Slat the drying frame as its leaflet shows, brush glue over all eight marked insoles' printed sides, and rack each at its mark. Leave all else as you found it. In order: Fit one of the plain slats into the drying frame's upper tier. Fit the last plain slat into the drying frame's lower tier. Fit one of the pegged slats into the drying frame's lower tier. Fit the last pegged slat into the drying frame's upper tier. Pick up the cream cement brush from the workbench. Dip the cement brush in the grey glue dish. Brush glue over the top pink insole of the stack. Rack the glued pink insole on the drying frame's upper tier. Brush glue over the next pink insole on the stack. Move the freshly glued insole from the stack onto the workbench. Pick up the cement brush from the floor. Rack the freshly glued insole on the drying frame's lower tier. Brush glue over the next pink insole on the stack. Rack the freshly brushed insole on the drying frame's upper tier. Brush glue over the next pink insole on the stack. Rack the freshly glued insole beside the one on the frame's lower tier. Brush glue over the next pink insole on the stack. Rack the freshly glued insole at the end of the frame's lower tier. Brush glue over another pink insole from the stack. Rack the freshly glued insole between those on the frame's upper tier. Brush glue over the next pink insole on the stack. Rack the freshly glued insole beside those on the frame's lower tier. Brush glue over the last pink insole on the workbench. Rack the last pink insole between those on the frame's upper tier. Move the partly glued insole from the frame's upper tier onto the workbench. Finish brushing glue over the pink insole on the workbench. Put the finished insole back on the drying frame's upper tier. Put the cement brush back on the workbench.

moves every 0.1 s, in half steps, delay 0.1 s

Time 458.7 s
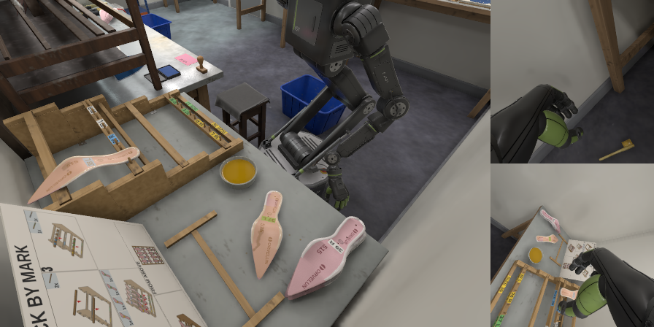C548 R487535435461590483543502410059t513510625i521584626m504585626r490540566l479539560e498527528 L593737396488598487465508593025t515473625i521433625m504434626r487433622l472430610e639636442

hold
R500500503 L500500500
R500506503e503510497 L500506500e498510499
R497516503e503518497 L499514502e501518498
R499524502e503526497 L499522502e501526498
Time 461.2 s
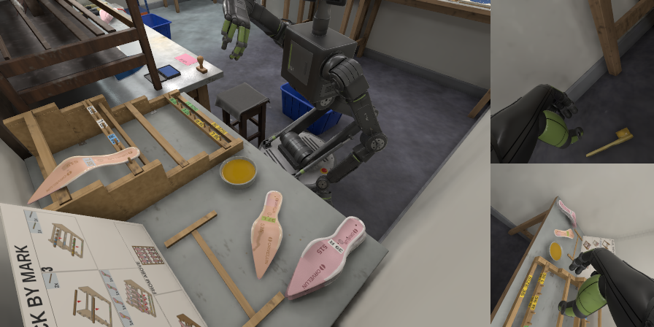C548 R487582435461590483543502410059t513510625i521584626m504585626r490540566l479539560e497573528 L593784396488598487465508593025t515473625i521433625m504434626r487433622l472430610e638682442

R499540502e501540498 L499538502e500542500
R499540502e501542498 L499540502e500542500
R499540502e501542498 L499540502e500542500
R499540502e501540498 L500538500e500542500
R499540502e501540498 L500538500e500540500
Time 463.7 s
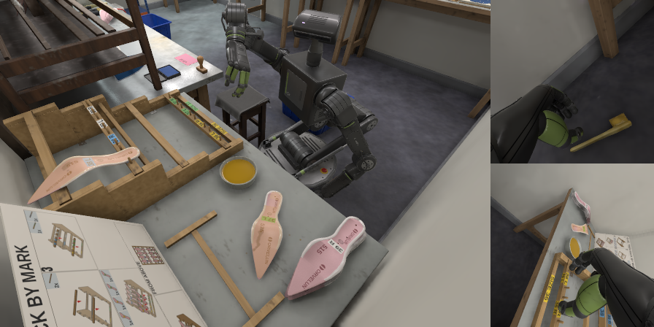C548 R487611435461590483543502410059t513510625i521584626m504585626r490540566l479539560e498603527 L593813396488598487465508593025t515473625i521433625m504434626r487433622l472430610e639712442

hold
hold
hold
hold
hold
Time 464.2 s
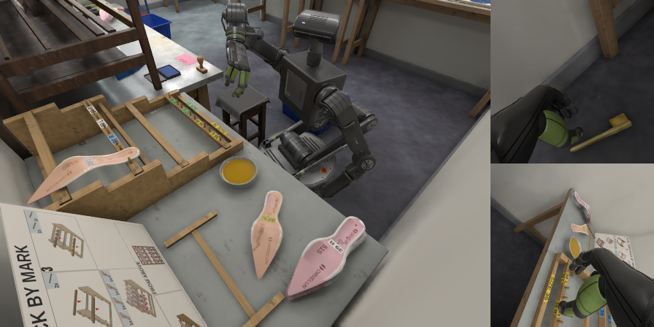C548 R487611435461590483543502410059t513510625i521584626m504585626r490540566l479539560e498603527 L593813396488598487465508593025t515473625i521433625m504434626r487433622l472430610e639712442

hold
hold
hold
hold
hold
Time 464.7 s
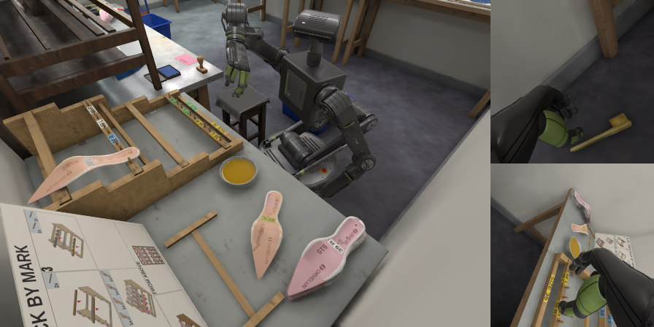C548 R487611435461590483543502410059t513510625i521584626m504585626r490540566l479539560e498603527 L593813396488598487465508593025t515473625i521433625m504434626r487433622l472430610e639712442

hold
hold
hold
hold
hold
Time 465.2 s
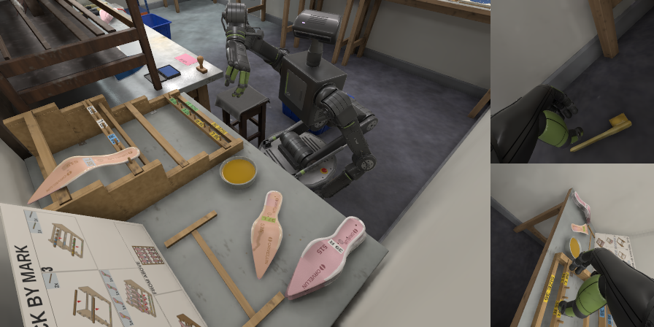C548 R487611435461590483543502410059t513510625i521584626m504585626r490540566l479539560e498603527 L593813396488598487465508593025t515473625i521433625m504434626r487433622l472430610e639712442

hold
hold
hold
hold
hold
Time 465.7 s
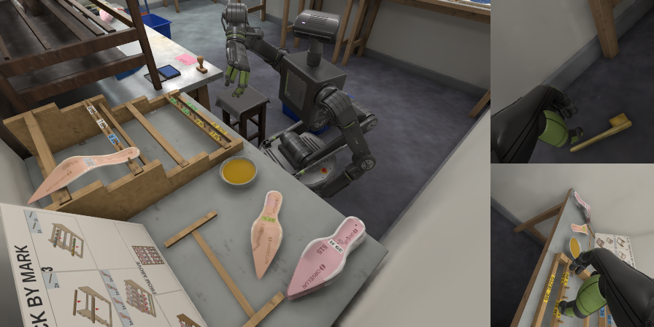C548 R487611435461590483543502410059t513510625i521584626m504585626r490540566l479539560e498603527 L593813396488598487465508593025t515473625i521433625m504434626r487433622l472430610e639712442

hold
hold
hold
hold
hold
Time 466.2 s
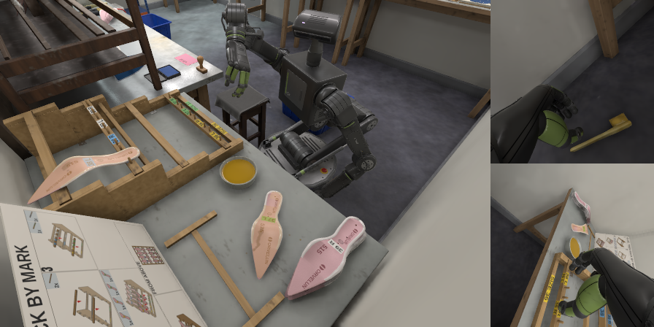C548 R487611435461590483543502410059t513510625i521584626m504585626r490540566l479539560e498603527 L593813396488598487465508593025t515473625i521433625m504434626r487433622l472430610e639712442

hold
hold
hold
hold
hold
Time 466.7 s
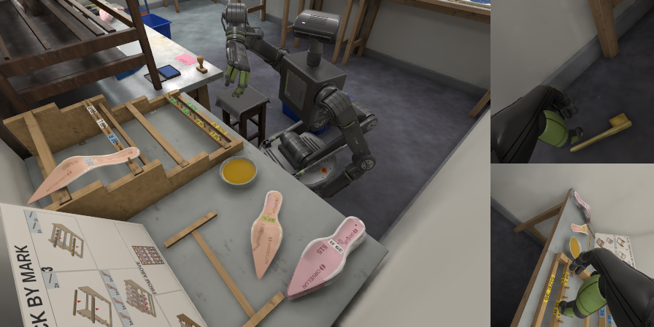C548 R487611435461590483543502410059t513510625i521584626m504585626r490540566l479539560e498603527 L593813396488598487465508593025t515473625i521433625m504434626r487433622l472430610e639712442

hold
hold
hold
hold
hold
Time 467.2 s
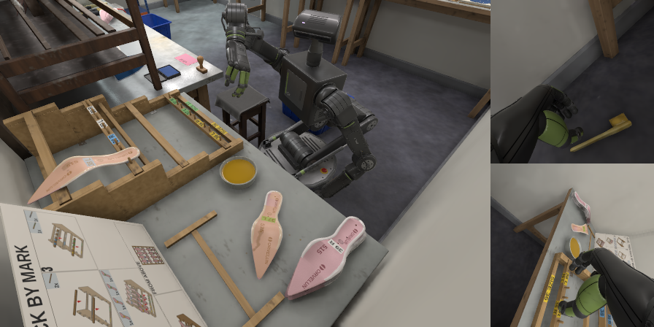C548 R487611435461590483543502410059t513510625i521584626m504585626r490540566l479539560e498603527 L593813396488598487465508593025t515473625i521433625m504434626r487433622l472430610e639712442

hold
hold
hold
L499514502
L497534503
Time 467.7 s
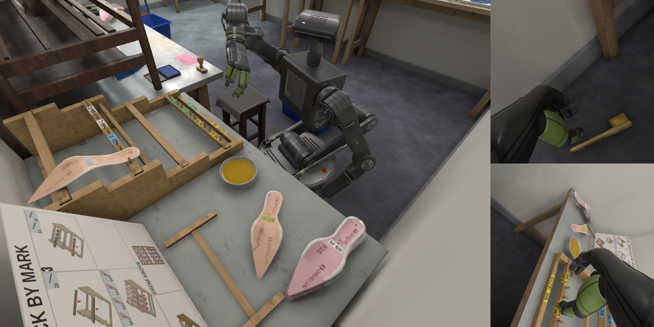C548 R487611435461590483543502410059t513510625i521584626m504585626r490540566l479539560e498603527 L593814396488598487465508593025t515473625i521433625m504434626r487433622l472430610e638713442

L499546504
L499550504
L499552507
L498550506498500499500
L499542504
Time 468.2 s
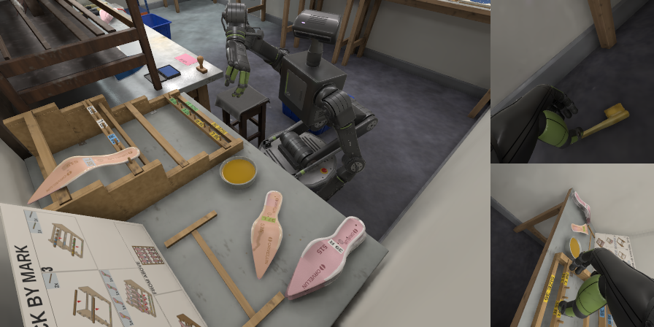C548 R487611435461590483543502410059t513510625i521584626m504585626r490540566l479539560e498603527 L592829397488598487466509594025t515473625i521433625m504434626r487433622l472430610e627720446

L499530504
L500514503
hold
hold
L500498500
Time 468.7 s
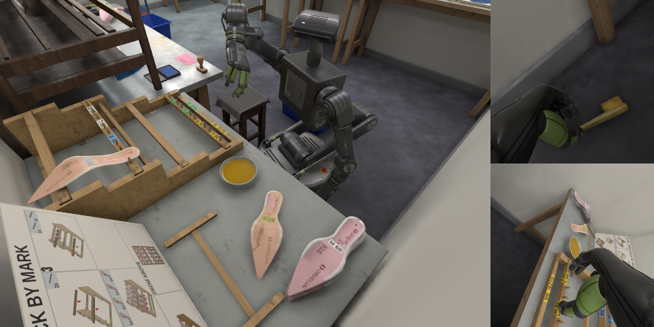C548 R487611435461590483543502410059t513510625i521584626m504585626r490540566l479539560e498603527 L592833398488598487466509594025t515473625i521433625m504434626r487433622l472430610e622722446

hold
hold
hold
hold
hold
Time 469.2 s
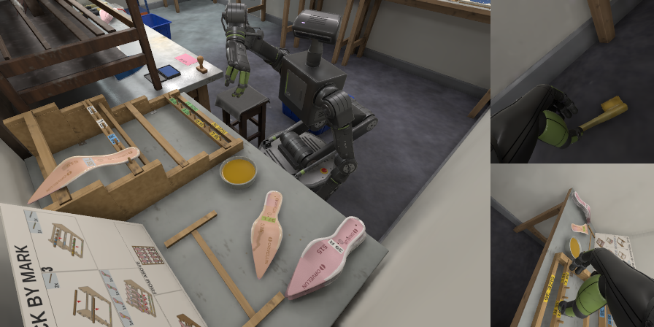C548 R487611435461590483543502410059t513510625i521584626m504585626r490540566l479539560e498603527 L592833398488598487466509594025t515473625i521433625m504434626r487433622l472430610e622722446

hold
hold
hold
hold
hold
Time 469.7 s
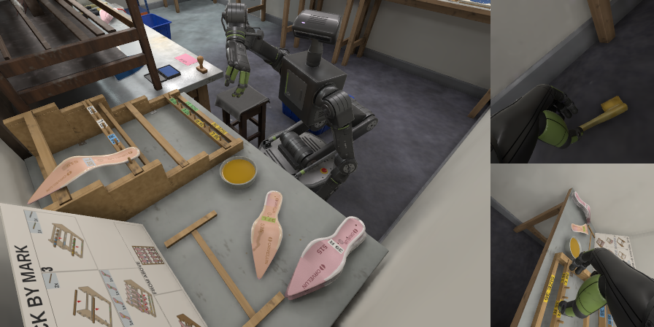C548 R487611435461590483543502410059t513510625i521584626m504585626r490540566l479539560e498603527 L592833398488598487466509594025t515473625i521433625m504434626r487433622l472430610e622722446

hold
hold
hold
hold
hold
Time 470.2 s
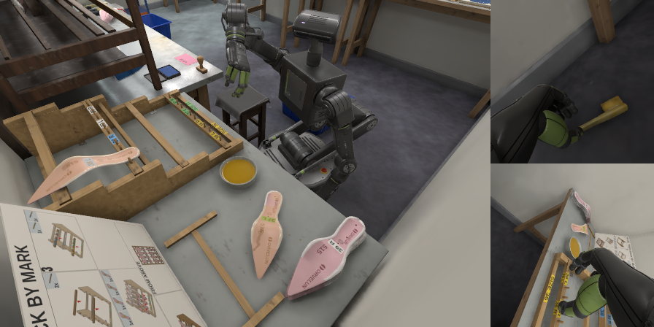C548 R487611435461590483543502410059t513510625i521584626m504585626r490540566l479539560e498603527 L592833398488598487466509594025t515473625i521433625m504434626r487433622l472430610e622722446

hold
hold
hold
hold
hold
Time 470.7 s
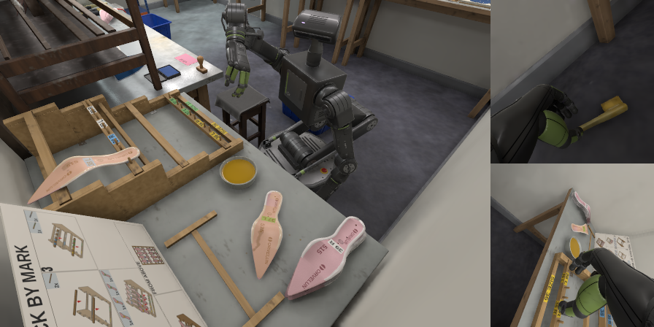C548 R487611435461590483543502410059t513510625i521584626m504585626r490540566l479539560e498603527 L592833398488598487466509594025t515473625i521433625m504434626r487433622l472430610e622722446

L500508500
L500518503
L499520504
L499518504
L499510502
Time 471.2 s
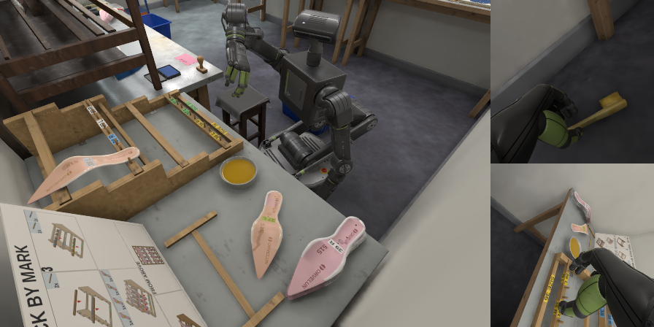C548 R487611435461590483543502410059t513510625i521584626m504585626r490540566l479539560e498603527 L592837398488598487466509594025t515473625i521433625m504434626r487433622l472430610e616724447

hold
hold
hold
hold
L500500500
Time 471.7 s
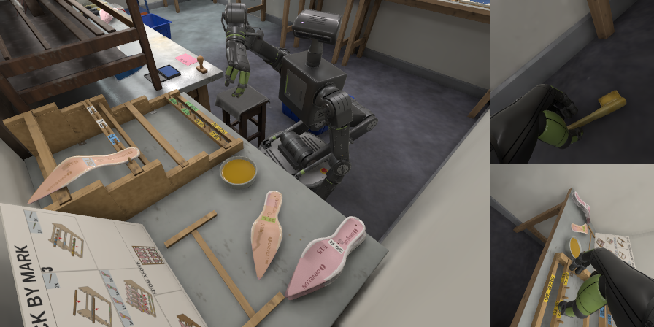C548 R487611435461590483543502410059t513510625i521584626m504585626r490540566l479539560e498603527 L592838399488598487466509594025t515473625i521433625m504434626r487433622l472430610e615725447

L500504500
L500508500
L500508500
L500506500
L500506500
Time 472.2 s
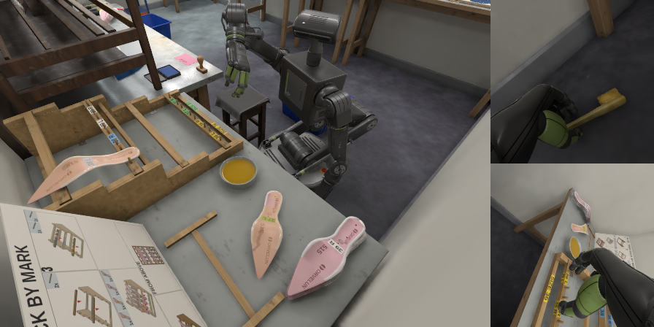C548 R487611435461590483543502410059t513510625i521584626m504585626r490540566l479539560e498603527 L591840399488598487466509594025t515473625i521433625m504434626r487433622l472430610e611726447

L500506500
L500506500
L502506501
L500504500
L500504500
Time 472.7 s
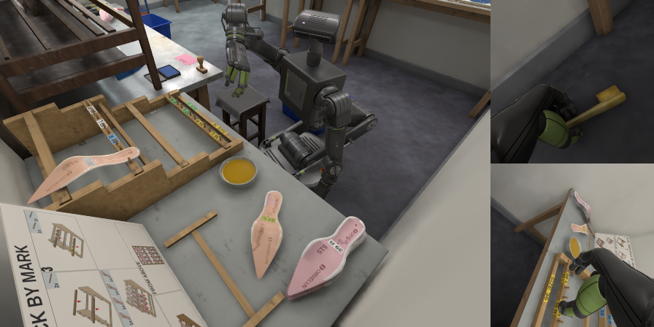C548 R487611435461590483543502410059t513510625i521584626m504585626r490540566l479539560e498603527 L591842399488598487466508594025t515473625i521433625m504434626r487433622l472430610e606726447

L500506500499500502500
L500506500
L502498501
hold
Lt501500500
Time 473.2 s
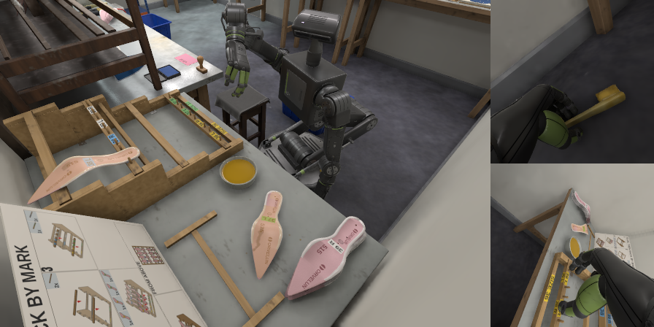C548 R487611434461590483543502410059t513510625i521584626m504585626r490540566l479539560e499603527 L592843399487598487466508594025t514473625i521433625m504434626r487433622l472430610e604727447

L499498502498500499500
hold
hold
hold
hold
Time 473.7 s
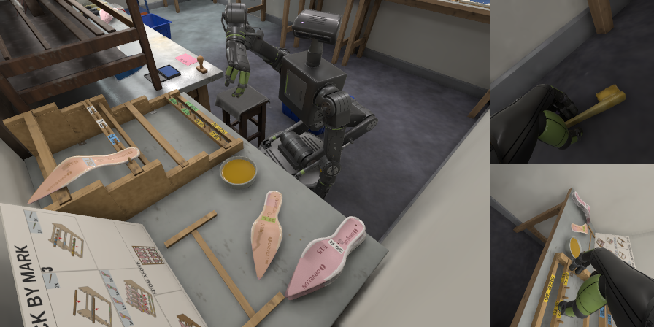C548 R487611435461590483543502410059t513510625i521584626m504585626r490540566l479539560e498603527 L592843399488598487466508594025t515473624i521433625m504434626r487433622l472430610e604727447

hold
hold
Lt502499500
hold
hold
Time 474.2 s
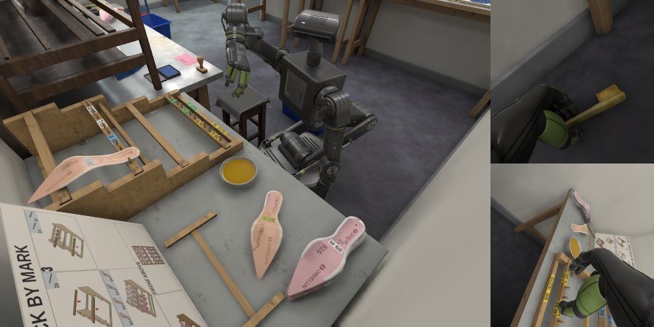C548 R487611435461590483543502410059t513510625i521584626m504585626r490540566l479539560e498603527 L592843399488598487466508594025t515473624i521433625m504434626r487433622l472430610e604727447

hold
hold
hold
hold
hold
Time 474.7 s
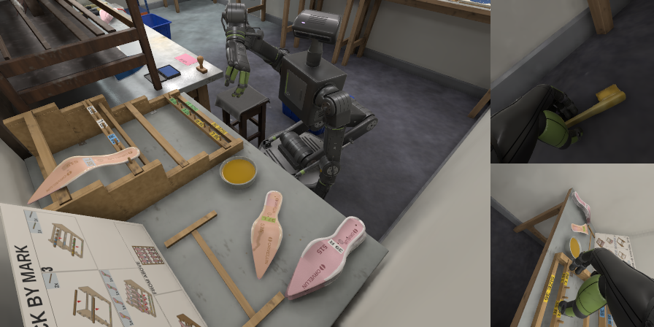C548 R487611435461590483543502410059t513510625i521584626m504585626r490540566l479539560e498603527 L592843399488598487466508594025t515473624i521433625m504434626r487433622l472430610e604727447

hold
hold
hold
hold
hold
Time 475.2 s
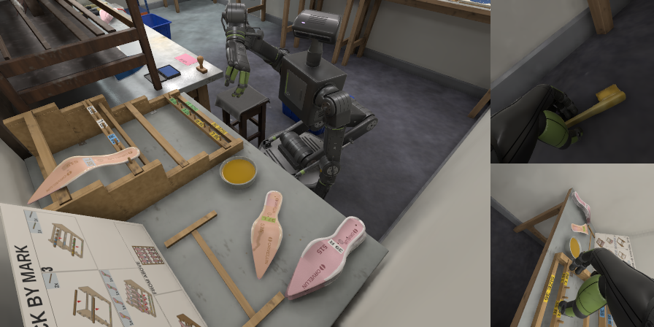C548 R487611435461590483543502410059t513510625i521584626m504585626r490540566l479539560e498603527 L592843399488598487466508594025t515473624i521433625m504434626r487433622l472430610e604727447

hold
Lt502499500
hold
hold
L498494499
